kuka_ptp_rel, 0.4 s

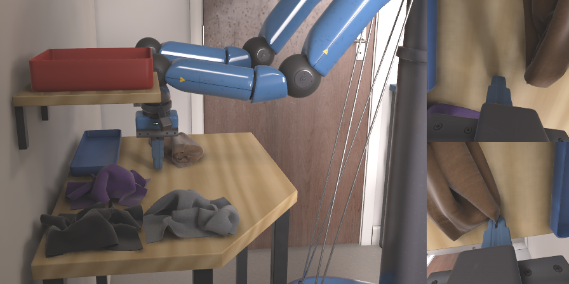R joints -8 32 68 0 -100 -82, 616 -143 30, 0 0 -100, 100 0 0, 2. L joints -5 29 70 9 -98 -84, 608 138 21, 0 -15 -99, -100 0 0, 0. Torso joints 681. Base. Camera 638 1354 402, -13 -96 -27, -99 13 0

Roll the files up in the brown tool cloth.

R: PTP_REL {A1 0.00, A2 0.10, A3 -0.24, A4 0.00, A5 0.10, A6 0.00}
R: GRIP(0.0)
L: PTP_REL {A1 -3.23, A2 -6.77, A3 11.26, A4 -5.46, A5 -4.99, A6 2.62}
L: GRIP(0.8)
